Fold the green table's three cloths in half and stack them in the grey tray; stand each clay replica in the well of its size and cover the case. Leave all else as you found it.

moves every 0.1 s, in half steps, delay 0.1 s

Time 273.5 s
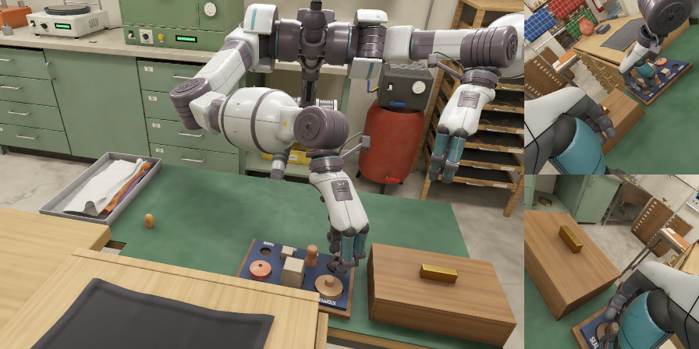C532 R543632382500600499522499402028t522534653i530582654m506582655e459598491 L599600417500600500548500588049t521477653i530407655m506407655e698556515

Ri500499500
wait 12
R500492500
R500482500
R500468500
R500462500t500498500i500502500m500502500
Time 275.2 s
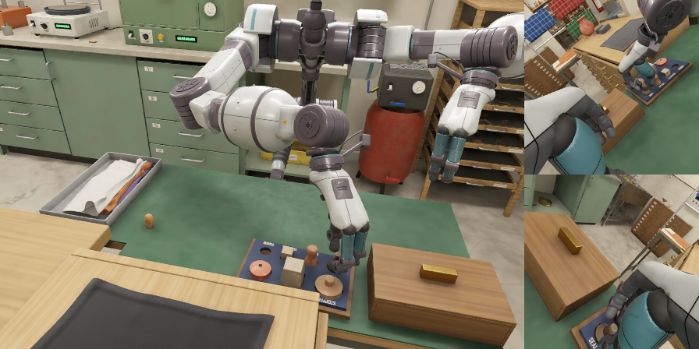C532 R543631382500600499522499402027t521534653i530581654m506582654e460597491 L599600417500600500548500588049t521477653i530407655m506407655e698556515

R498458501502502499500i500503500
R493462503502504499500
R472468515500508500500
R448478527500512500500t500498500i500501500m500501500e450488517
R432488534500516500500t500495500i500504500m500505500
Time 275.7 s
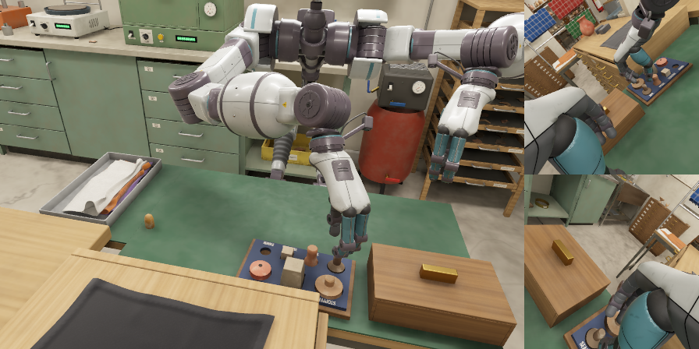C532 R540621384500600499518499402032t521532653i530584654m505584655e455593492 L599600417500600500548500588049t521477653i530407655m506407655e698556515

R425494533500518500500t500493500i500507500m500507500
R429500531500520500500
R432500525500520500500
R434500524503520501500e456496523
R431500523503522501500
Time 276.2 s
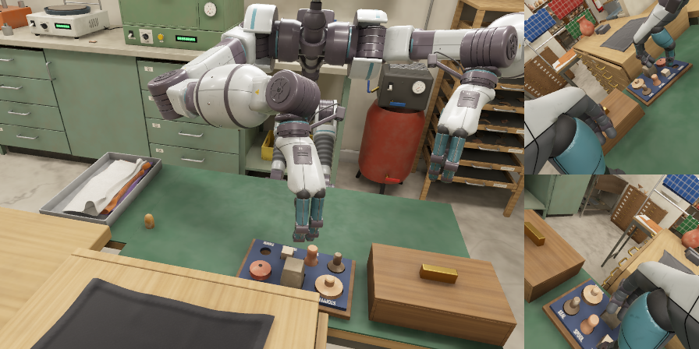C532 R522620392501600499502499400046t521525653i530591655m505591655e440594499 L599600417500600500548500588049t521477653i530407655m506407655e698556515

R431500523501522502500
R431502523500522500500
R431502522500522500500
R430504520503522501500e460498528
R432504521503520501500e462494527
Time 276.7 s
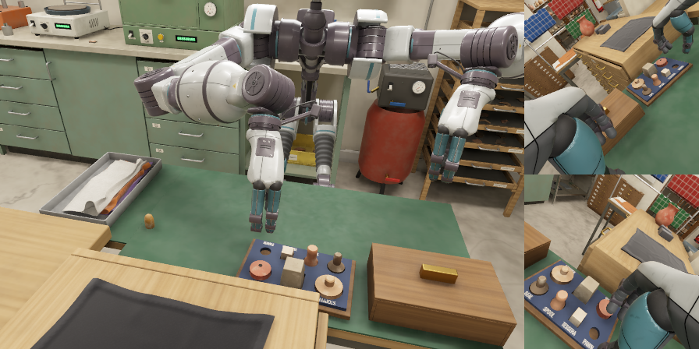C532 R504620398500600499482499402046t521525653i530591654m505591655e429595506 L599600417500600500548500588049t521477653i530407655m506407655e698556515

R430502520501520502500e463496529
R431502522500520500500e466500527
R430502520500522500500e468500526
R430504520500522500500e467500529
R432504519501522502500
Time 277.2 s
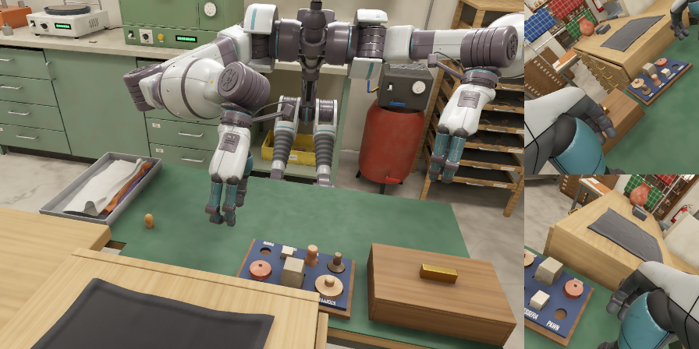C532 R486621404500600499464499407046t521525653i530591654m505591655e420594514 L599600417500600500548500588049t521477653i530407655m506407655e698556515

R432504519501522502500
R431504522501522502500
R432504521500520500500
R432506519500520500500t500499500m500501500e470496530
R432508519502520499500i500501500
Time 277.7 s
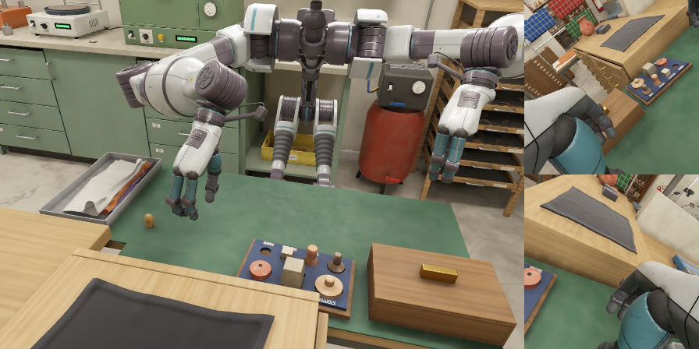C532 R468622409500600499447499415046t521525653i530591655m505591655e412595521 L599600417500600500548500588049t521477653i530407655m506407655e698556515

R432508519503520501500
R432514521501518502500
R434518520501516502500
R438520518500516500500e475502532
R443520516500516500500e481500525
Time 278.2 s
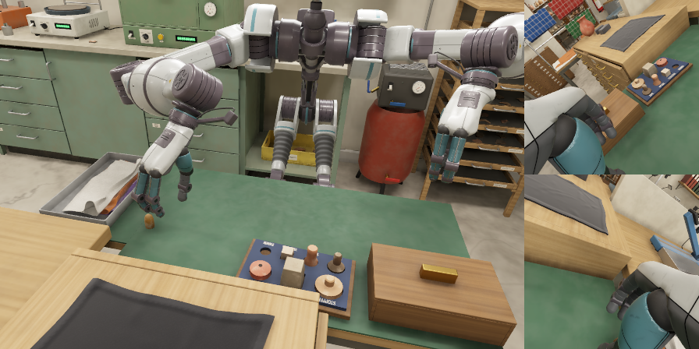C532 R451625414500600500434500425047t521524653i530592655m505592655e406596529 L599600417500600500548500588049t521477653i530407655m506407655e698556515

R453518513500512500500e482502524
R463514511500508500500
R474508506501506502500
R484504503501504502500
R494502501500502500500
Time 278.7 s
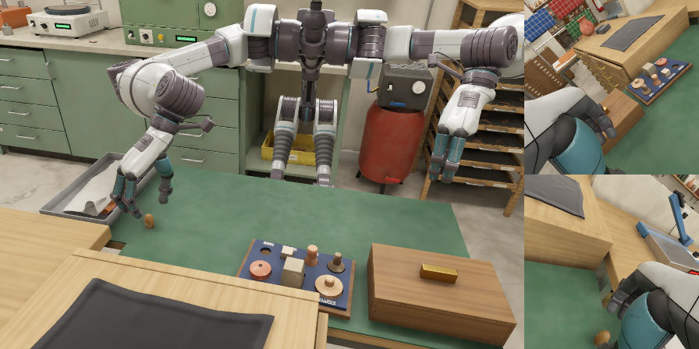C532 R440629417500600500427500431047t521524653i530592655m505592655e403596533 L599600417500600500548500588049t521477653i530407655m506407655e698556515

R498502501
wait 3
Ri500499500m500499500
R500504500
R500508500
R499510503
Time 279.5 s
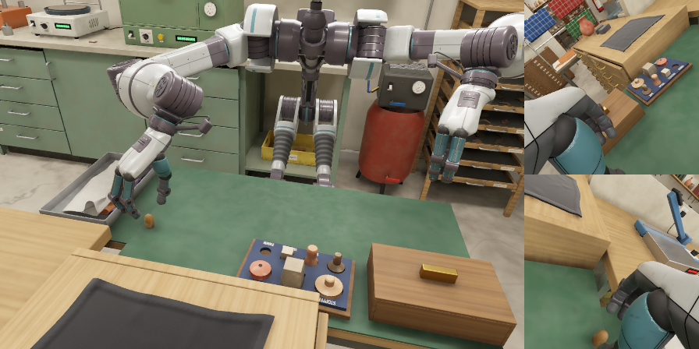C532 R440629417500600500427500432047t521524653i530592655m505591655e403597533 L599600417500600500548500588049t521477653i530407655m506407655e698556515

R499512503t500501500m500499500
R499512503
R500512500t501505500i500497500m500498500
R500512500t500502500i500498500
R500512500t500502500
